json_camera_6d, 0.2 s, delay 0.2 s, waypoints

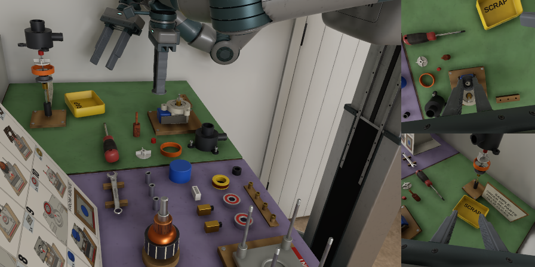R -294 -213 1053, -41 91 -10, -84 -33 43, 54. L -116 -131 977, -11 87 48, -30 -49 82, 23. Base. Camera 484, 10 -87 -48
{"right": {"position": [-0.294, -0.213, 1.053], "rotation": [-0.359, -0.257, -0.897, -0.840, -0.331, 0.430], "gripper": 0.054}, "left": {"position": [-0.116, -0.131, 0.977], "rotation": [-0.947, 0.054, -0.318, -0.303, -0.487, 0.819], "gripper": 0.023}, "base": [0.000, 0.000, 0.000]}

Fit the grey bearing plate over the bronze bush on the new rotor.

{"right": {"position": [-0.295, -0.213, 1.053], "rotation": [-0.359, -0.257, -0.897, -0.840, -0.331, 0.431], "gripper": 0.054}, "left": {"position": [-0.059, -0.139, 0.988], "rotation": [-0.949, 0.065, -0.308, -0.300, -0.487, 0.820], "gripper": 0.000}, "base": [0.001, 0.000, 0.000]}
